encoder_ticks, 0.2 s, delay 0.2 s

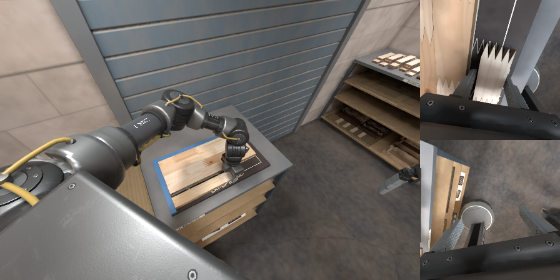R joints 120 42 -122 108 -73 18 152, 506 -330 338, 0 0 -100, 0 -100 0, 110. L joints 73 15 -109 77 -64 -10 -61, 521 147 34, 0 0 -100, -55 -84 0, 54. Torso joints 905. Base. Head 29 49. Camera 119 38 749, 58 32 -75, 48 -88 0
3414,2523,661,3275,1218,2248,3783,110,2884,2221,810,2922,1319,1930,1352,54,905,0,0,2048,2376,2600

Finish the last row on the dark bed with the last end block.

3414,2522,662,3276,1218,2248,3785,110,2914,2282,842,3059,1270,1898,1471,58,905,0,0,2048,2375,2600
